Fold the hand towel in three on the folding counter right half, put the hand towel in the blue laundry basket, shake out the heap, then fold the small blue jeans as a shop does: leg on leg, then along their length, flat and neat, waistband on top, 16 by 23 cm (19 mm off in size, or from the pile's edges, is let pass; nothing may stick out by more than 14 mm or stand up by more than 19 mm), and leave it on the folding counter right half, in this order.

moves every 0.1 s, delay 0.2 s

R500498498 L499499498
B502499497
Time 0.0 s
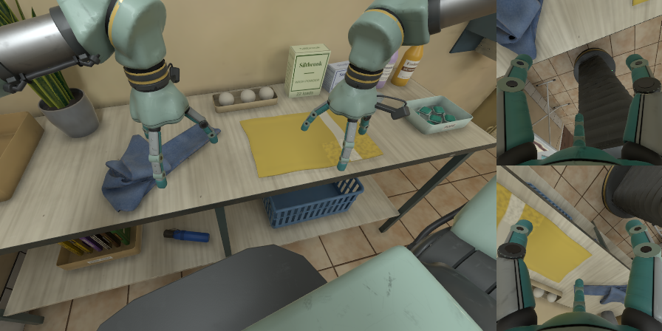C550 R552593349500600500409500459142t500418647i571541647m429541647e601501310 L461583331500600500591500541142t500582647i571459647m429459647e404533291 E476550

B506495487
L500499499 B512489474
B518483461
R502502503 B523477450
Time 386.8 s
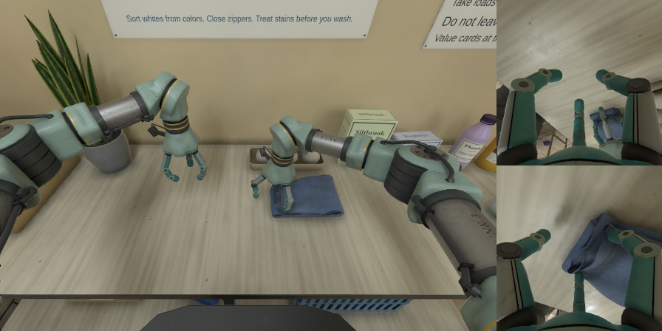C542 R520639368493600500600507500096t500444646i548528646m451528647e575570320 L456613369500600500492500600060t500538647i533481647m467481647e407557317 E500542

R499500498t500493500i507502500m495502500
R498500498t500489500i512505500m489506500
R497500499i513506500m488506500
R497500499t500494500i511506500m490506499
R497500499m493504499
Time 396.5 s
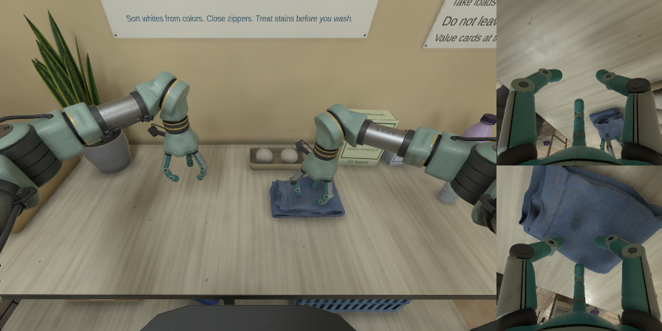C542 R547629363495600500600505500054t500465647i530518647m469518647e598563312 L456613368500600500492500600060t500538647i533481647m467481647e407557317 E500542

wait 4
R499498499
hold
hold
R500505499
R500512499
R500518499
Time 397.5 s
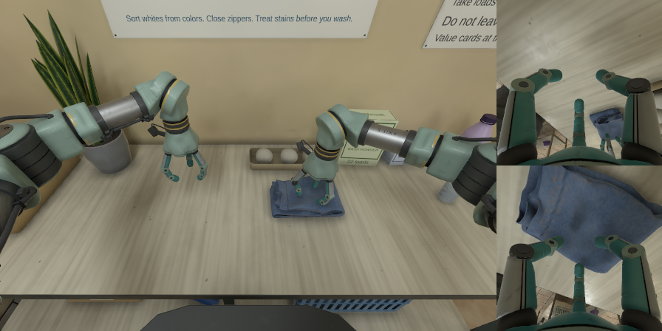C542 R547629363495600500600505500054t500465647i530518647m469518647e599563312 L456613368500600500492500600060t500538647i533481647m467481647e407557317 E500542

R500519499
R500520499
R500518499
R500513498
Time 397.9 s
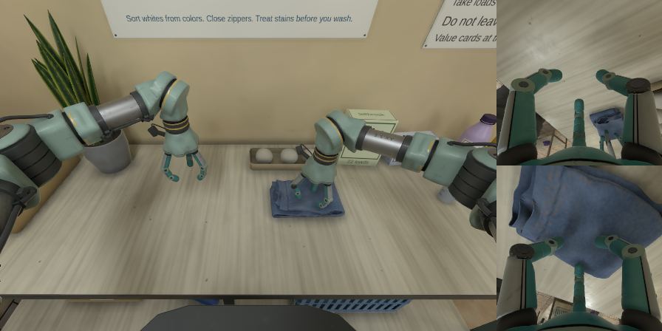C542 R547634363495600500600505500054t500465647i530518647m469518647e598566312 L456613368500600500492500600060t500538647i533481647m467481647e407557317 E500542

hold
hold
hold
Rm499499501
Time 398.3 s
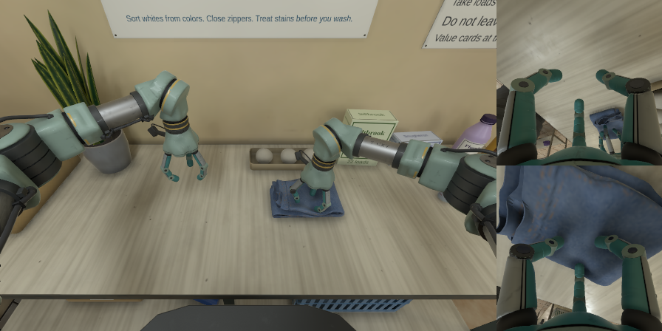C542 R547639363495600500600505500054t500465646i530518647m470518646e598568311 L456613368500600500492500600060t500538647i533481647m467481647e407557317 E500542

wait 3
R502491499i501499500
R505480499
R508471499
R510468499m499500500
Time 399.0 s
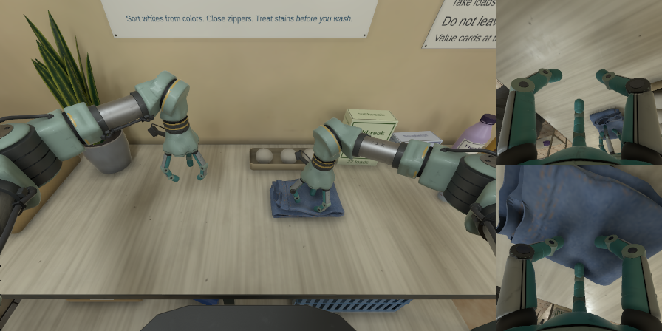C542 R547638363495600500600505500053t500465647i530517647m470517647e598568312 L456613369500600500492500600060t500538647i533481647m467481647e407557317 E500542

R515475499i500501500
R521485500m500501500
R525493500
R526496500
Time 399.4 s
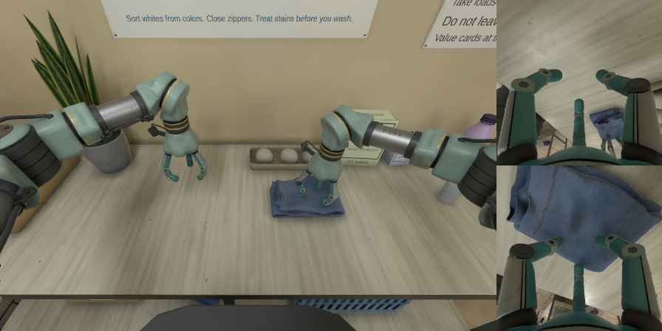C542 R551629363495600500600505500054t500465647i531517647m469517647e600563311 L456613368500600500492500600060t500538647i533481647m467481647e407557317 E500542

R527497500
R525498500
R519498499
hold
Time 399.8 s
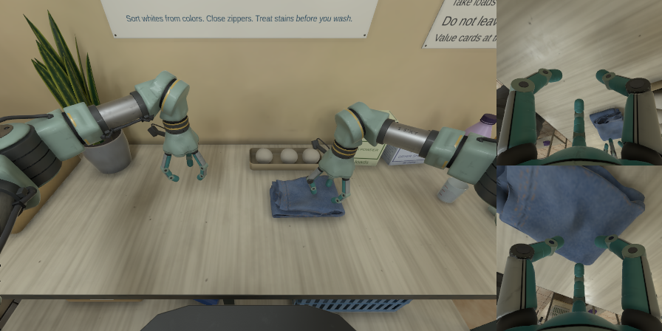C542 R559628363495600500600505500054t500465647i531518647m469518647e605561308 L456613368500600500492500600060t500538647i533481647m467481647e407557317 E500542

hold
hold
hold
R499499500t500496500i503502500m497502500
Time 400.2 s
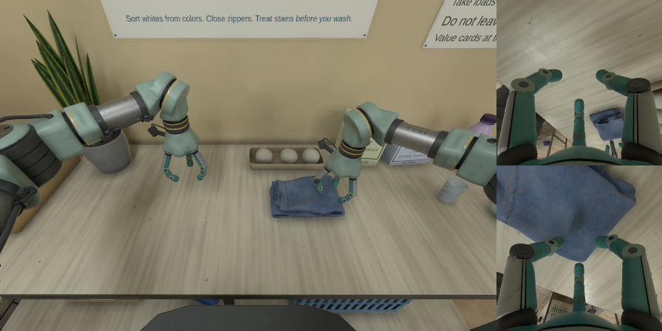C542 R563628364495600500600505500054t500465647i531518647m469518647e607561306 L456613368500600500492500600060t500538647i533481647m467481647e407557317 E500542

R498499501t500487500i511506500m489506500
R497499502t500479500i518510500m482510500
R497500502t500475500i522513500m477513500
R497500503t500480500i518511500m482511500
R497500503m489507499
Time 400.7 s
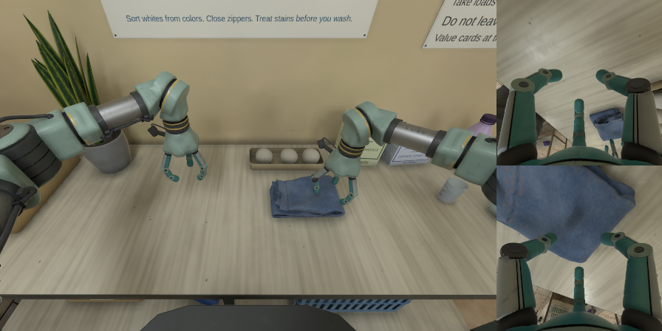C542 R562628364495600500600505500082t500450647i542524647m458524647e606561307 L456613368500600500492500600060t500538647i533481647m467481647e407557317 E500542

R497500503
R496499502500500501500
R496499502
R497499502
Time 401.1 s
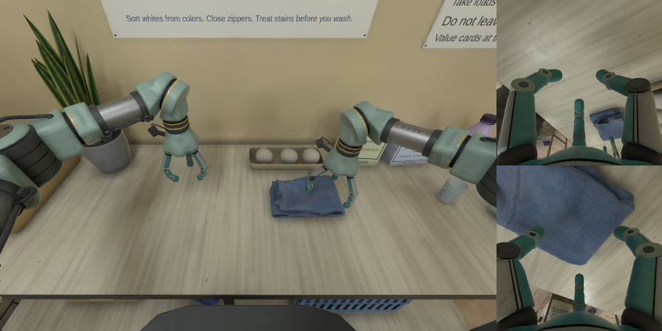C542 R562629366495600500600505500115t500434647i556533647m444533647e605561308 L456613368500600500492500600060t500538647i533481647m467481647e407557317 E500542

R497500502
R497500502
R497500502
R497500503
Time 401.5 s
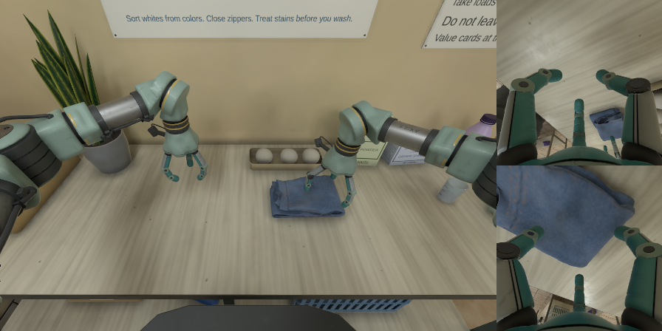C542 R561629367494600500600506500115t500434647i557533647m443533647e604561308 L456613368500600500492500600060t500538647i533481647m467481647e407557317 E500542

R497500503
R497499503
R497499502
R497499502
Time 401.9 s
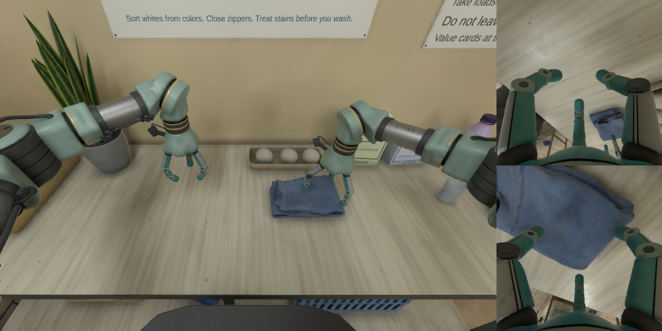C542 R560630368494600500600506500115t500434647i557533647m443533647e603562309 L456613368500600500492500600060t500538647i533481647m467481647e407557317 E500542

R497500502501500501500
R497500502
hold
R499499500500500500500
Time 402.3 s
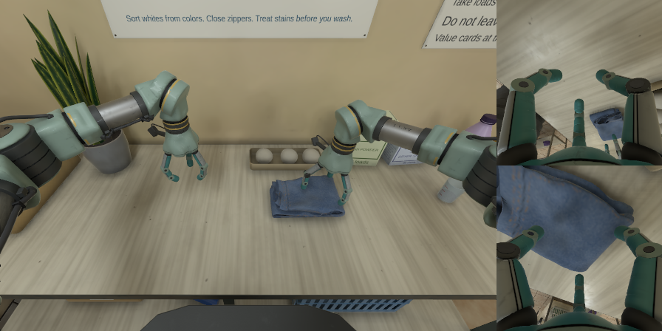C542 R559630369493600500600507500115t500434647i557533647m443533647e601562310 L456613368500600500492500600060t500538647i533481647m467481647e407557317 E500542

hold
hold
hold
R499504499
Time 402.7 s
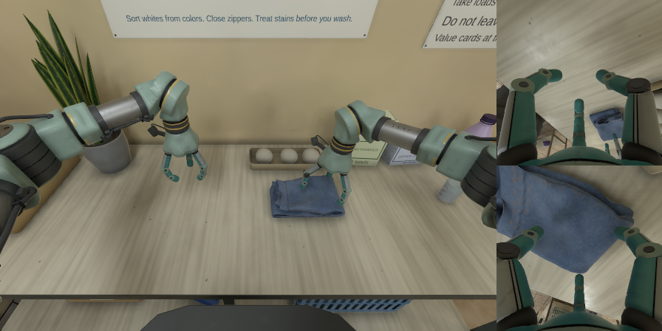C542 R559630370493600500600507500115t500434647i557533647m443533647e601562310 L456613368500600500492500600060t500538647i533481647m467481647e407557317 E500542

R500510499
R500516499
R500518499e495517500
R500518499
R500518498
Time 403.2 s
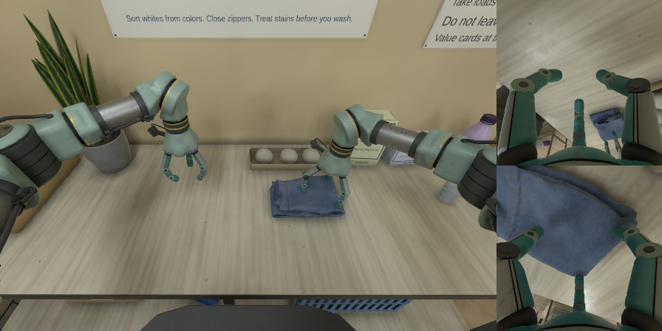C542 R559634370493600500600507500115t500434647i557533647m443533647e601564310 L456613368500600500492500600060t500538647i533481647m467481647e407557317 E500542

R500512498
hold
hold
Ri501500499m499500500
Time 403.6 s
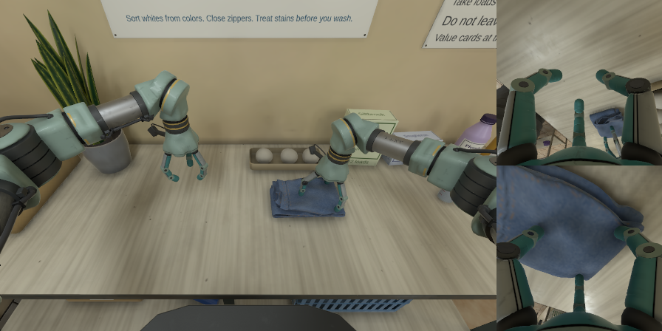C542 R559639370493600500600507500115t500434647i556533647m443533647e600568310 L456613368500600500492500600060t500538647i533481647m467481647e407557317 E500542

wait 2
R500490499i501500500
R500480499m499500500
R500470499i501500500
R499466498
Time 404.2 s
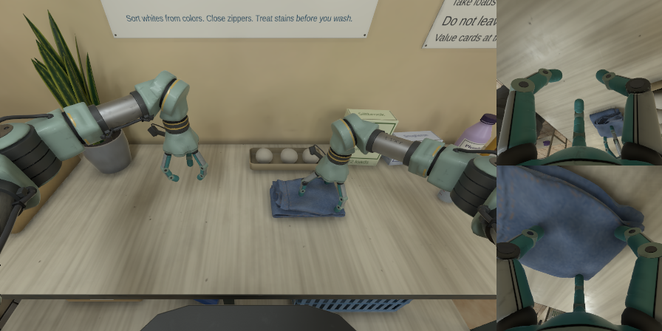C542 R559638370493600500600507500116t500434647i557533646m443533647e600568310 L456613368500600500492500600060t500538647i533481647m467481647e407557317 E500542

R495465497
R491464496
R487464495
R486464494i499500500
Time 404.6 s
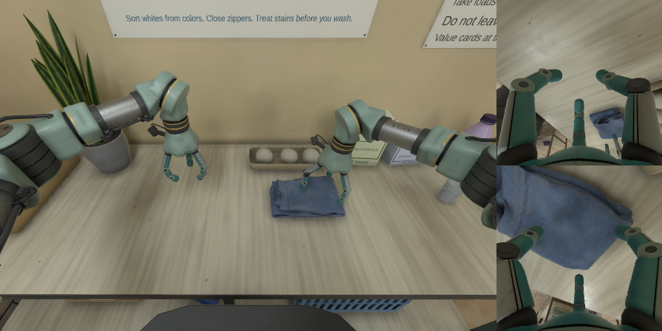C542 R558628369493600500600507500116t500434647i558533646m443533647e601563310 L456613368500600500492500600060t500538647i533481647m467481647e407557317 E500542

R485464494
R486466494
R489475495
R494485496
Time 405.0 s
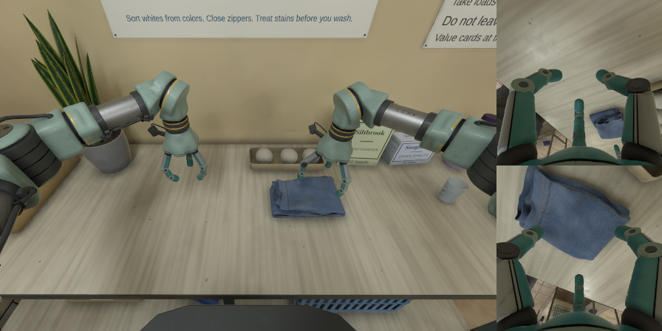C542 R554617368493600500600507500116t500434647i557533646m443533647e601556311 L456613368500600500492500600060t500538647i533481647m467481647e407557317 E500542

hold
hold
R500498499
hold
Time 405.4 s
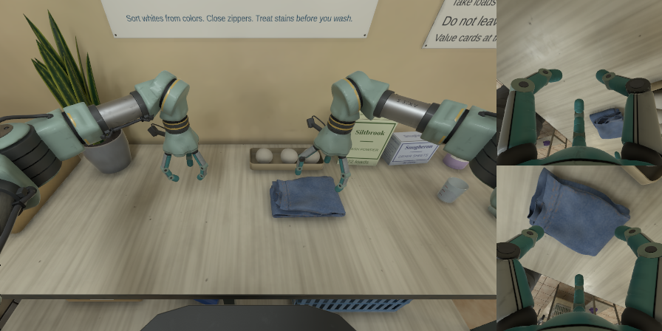C542 R552613367493600500600507500116t500434647i557533646m443533647e600553311 L456613368500600500492500600060t500538647i533481647m467481647e407557317 E500542

R492500500
R479504502
R466508504
R458511505
R455511506
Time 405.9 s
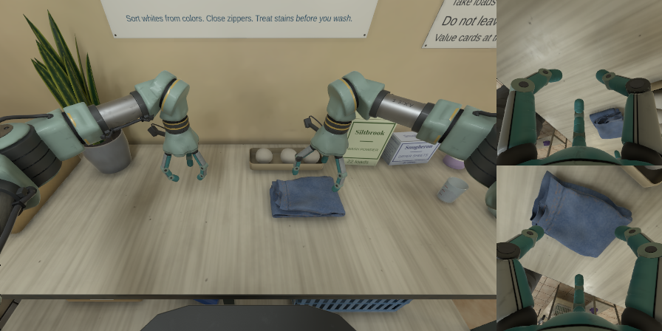C542 R549613368493600500600507500116t500434647i557533646m443533647e598553312 L456613368500600500492500600060t500538647i533481647m467481647e407557317 E500542

R454512505
R454511505
R455511505
R458512505
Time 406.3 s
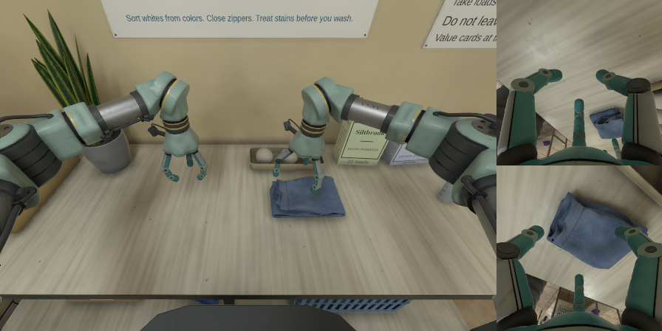C542 R535617370493600500600507500116t500434647i557533646m443533647e588555317 L456613368500600500492500600060t500538647i533481647m467481647e407557317 E500542

R463516505
R467518506
R470520506
R476516505
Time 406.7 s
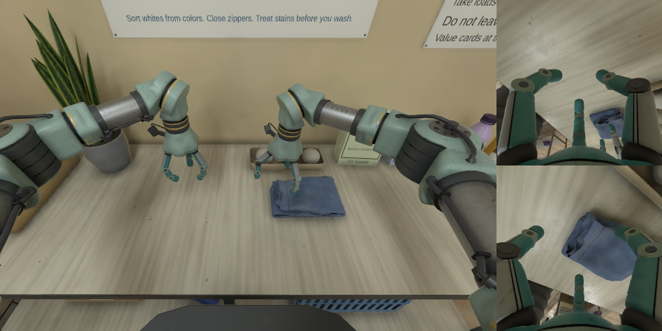C542 R522622372493600500600507500116t500434647i557533646m443533647e576558321 L456613368500600500492500600060t500538647i533481647m467481647e407557317 E500542

R485511502
hold
hold
hold
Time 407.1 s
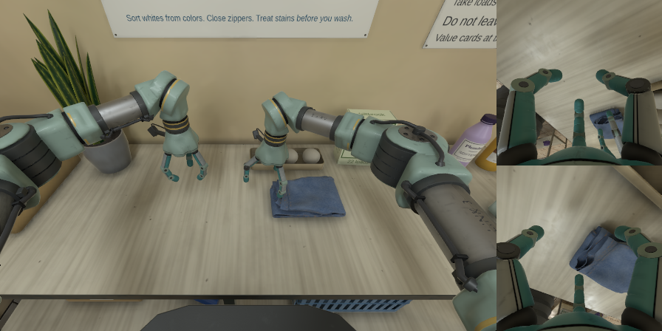C542 R514627374493600500600507500116t500434647i557533646m443533647e567562323 L456613368500600500492500600060t500538647i533481647m467481647e407557317 E500542

hold
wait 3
R502498498
hold
hold
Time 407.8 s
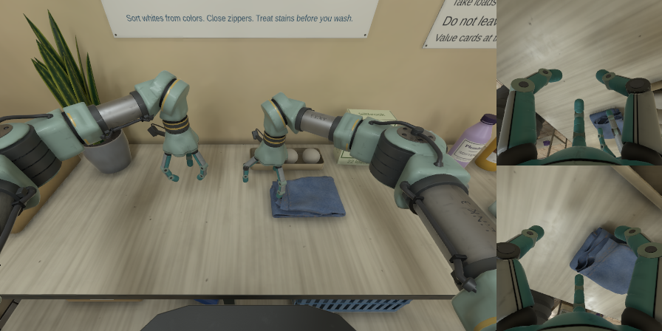C542 R514627374493600500600507500116t500434647i557533646m443533647e567562323 L456613368500600500492500600060t500538647i533481647m467481647e407557317 E500542

hold
hold
R500505499
R500511499
R500516498
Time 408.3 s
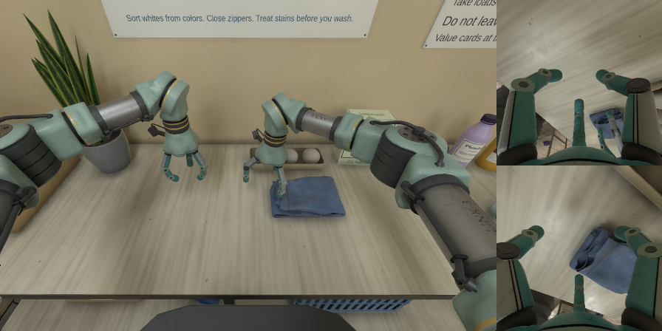C542 R514627374493600500600507500116t500434647i557533646m443533647e567562323 L456613368500600500492500600060t500538647i533481647m467481647e407557317 E500542

R501517498
R501518498
R501518499e494516498
R501518498e494517498
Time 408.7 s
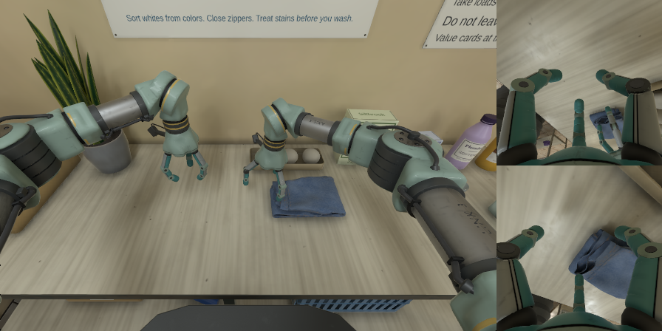C542 R514632374493600500600507500116t500434647i557533646m443533647e567565323 L456613368500600500492500600060t500538647i533481647m467481647e407557317 E500542

R500517498
R500512498
Rm501501500
hold
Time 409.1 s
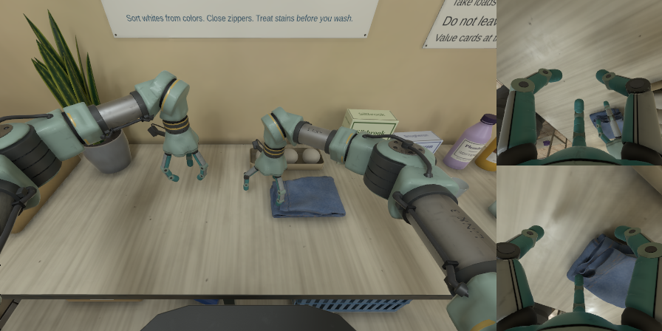C542 R514638374493600500600507500116t500434647i557533646m442533647e566569322 L456613368500600500492500600060t500538647i533481647m467481647e407557317 E500542

hold
hold
hold
hold
R501489499
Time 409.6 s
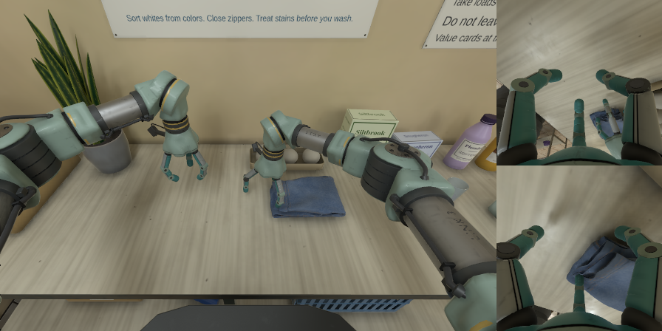C542 R514639374494600500600506500116t500434647i557533646m443533646e565570322 L456613368500600500492500600060t500538647i533481647m467481647e407557317 E500542

R501478499
R502468499
R503465498
R508466494
R515469490
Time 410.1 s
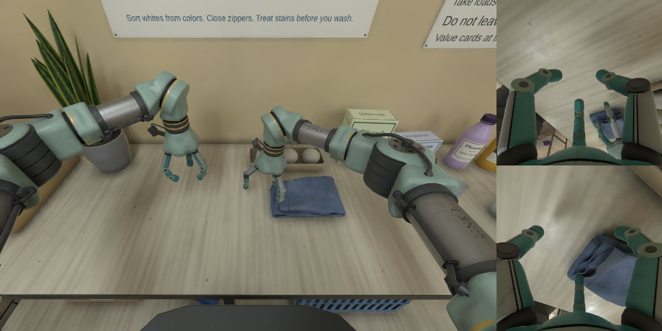C542 R514635374493600500600507500116t500434647i557533646m443533646e566567322 L456613368500600500492500600060t500538647i533481647m467481647e407557317 E500542

R521472487
R524473486
R525473486
R525473486
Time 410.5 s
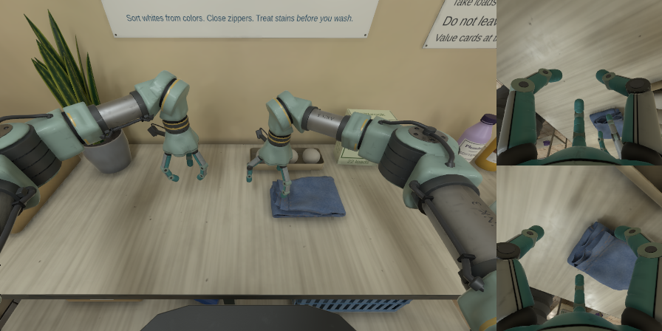C542 R518625372493600500600507500116t500434647i557533646m443534647e572561322 L456613368500600500492500600060t500538647i533481647m467481647e407557317 E500542

R525474485
R523475486
R517482489
hold
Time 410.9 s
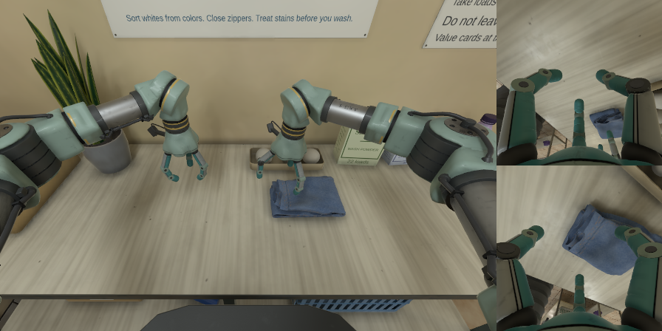C542 R525617368493600500600507500116t500434647i557533646m443534647e581556320 L456613368500600500492500600060t500538647i533481647m467481647e407557317 E500542

hold
hold
hold
R506496494t500492500i507504500m493504500 L498497494t500508500i507496500m493496500
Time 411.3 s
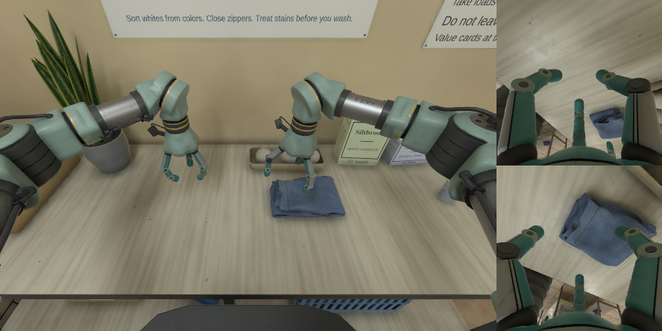C542 R530613366493600500600507500116t500434647i557533646m443534647e586553318 L456613368500600500492500600060t500538647i533481647m467481647e407557317 E500542

R511494489t500487500i514508500m486507500 L497495488t500517500i514492500m486492500
R516492485m487507500 L495493484t500524500i521488500m479488500
R518492483t500493500 L494492483t500524500i524486500m476486500
R518492483t500495500 L494492483t500527500i525486500m475486500
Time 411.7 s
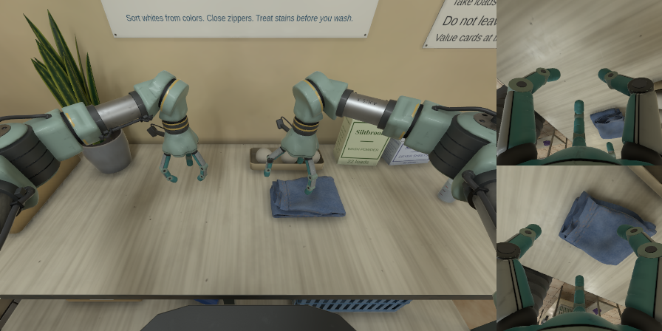C542 R531612365493600500600507500130t500427647i563537647m437537647e588553317 L455612367500600500492500600072t500544647i538478647m462478647e406557316 E500542

R518493483t500497500 L494493483i519489499m481489499
R518493483 L494493483
R518493483e517502491 L495494483t500507499
R518492483 L494493483
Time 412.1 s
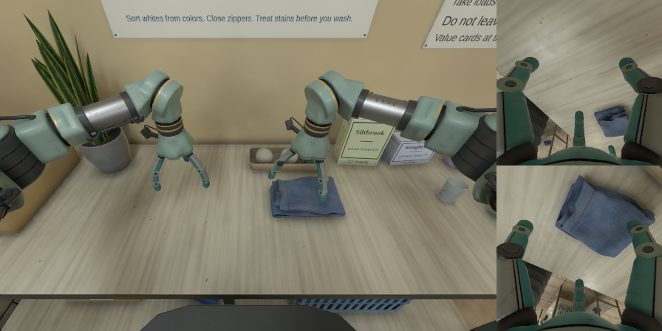C542 R536610360493600500600507500142t500418647i571541646m429541647e595552314 L453610362500600501491499600138t500576647i567461647m433461647e402556314 E500542

R518492483 L495493483t500502500
R518492483 L494493483
R517492483 L495493483
R518493483 L494493483
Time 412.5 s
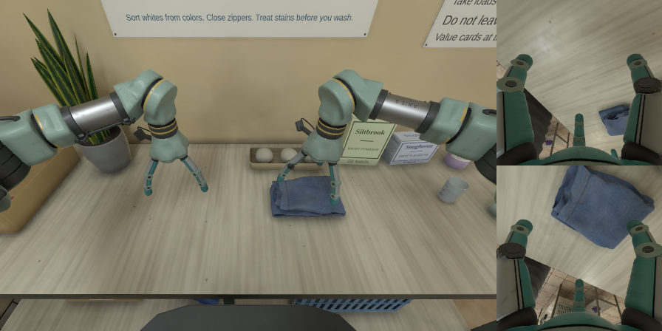C542 R542607355493600500600507500142t500418647i571541646m429541647e601551310 L452608357500600501492499600142t500583646i571459646m429459646e398555312 E500542

R518493483 L494493483
R518492483 L494493483
R518492483 L495493483
R517492483 L494493483
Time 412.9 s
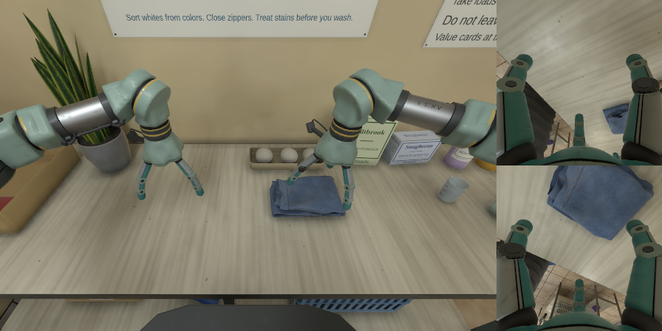C542 R548605350493600500600507500142t500418647i571541646m429541647e607550306 L450606352500600501492499600142t500582647i571459646m429459646e394554310 E500542

R518493484 L494493483
R518493484 L494493483
R518492483 L495493483
R517492483 L495493483
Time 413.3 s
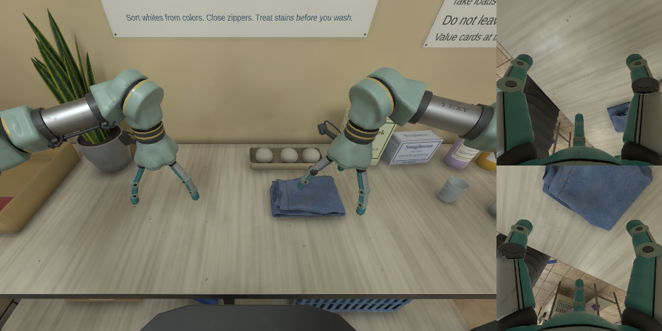C542 R554603345493600500600507500142t500418647i571541646m429541647e613549302 L448604348500600501492499600142t500582647i571459646m429459646e390553307 E500542

R516492484 L495494484
R512495488 L496495488
hold
hold
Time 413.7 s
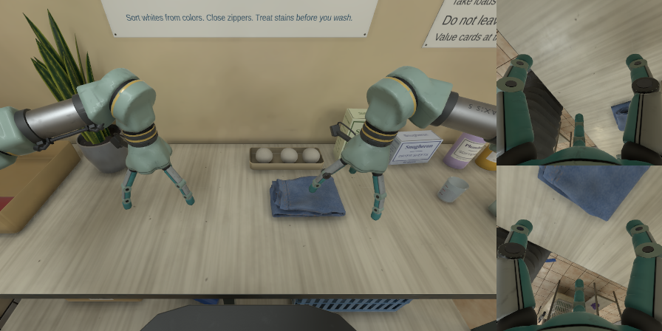C542 R559601340493600500600507500142t500418647i571541646m429541647e618548297 L446603343500600501492499600142t500582647i571459646m429459646e387553305 E500542

L499499499
hold
hold
hold
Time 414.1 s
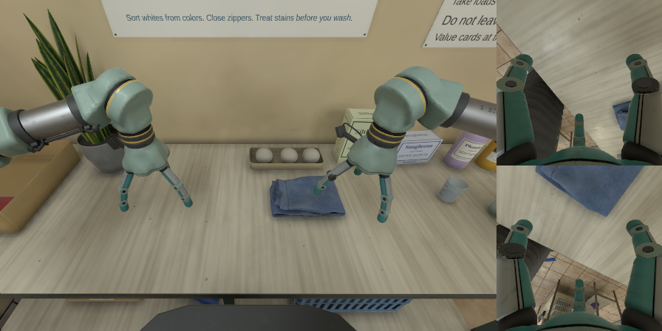C542 R561601339493600500600507500142t500418647i571541646m429541647e620548295 L446602341500600500492500600142t500582647i571459646m429459646e386552304 E500542

hold
R499498498
hold
hold
